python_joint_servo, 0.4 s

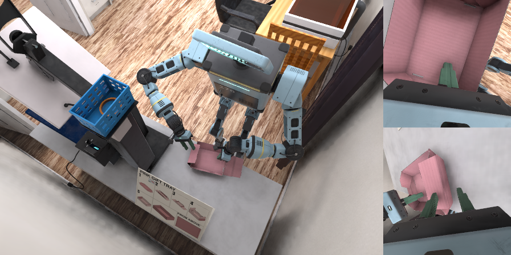R joints 83 53 -94 115 -112 38 55, 423 -130 819, 19 56 -81, 19 -83 -53, 46. L joints 53 31 -66 116 -143 77 -2, 382 51 776, 20 -32 -92, -94 -32 -10, 0. Torso joints 454. Base. Camera 882 226 2178, -38 -27 -88, -49 87 -6
right.servo_j([1.448, 0.933, -1.645, 2.005, -1.948, 0.661, 0.965])
right.gripper.move(0.046)
left.servo_j([0.921, 0.540, -1.153, 2.020, -2.492, 1.338, -0.034])
left.gripper.move(0.000)
torso.move(0.454)
base.move(0.000, 0.000, 0.000)

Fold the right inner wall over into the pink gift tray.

right.servo_j([1.417, 0.885, -1.631, 2.006, -1.984, 0.623, 1.030])
right.gripper.move(0.032)
left.servo_j([0.936, 0.538, -1.145, 2.025, -2.470, 1.355, -0.033])
left.gripper.move(0.023)
torso.move(0.453)
base.move(0.000, 0.000, -0.001)
